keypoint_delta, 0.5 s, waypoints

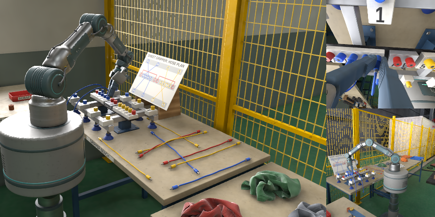R -292 605 1872, -34 92 -20, 40 -5 -92, 11. Base. Camera 1599, 1 34 94, 100 -4 0

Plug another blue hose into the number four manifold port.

R501496499492501513504499486 B500500500
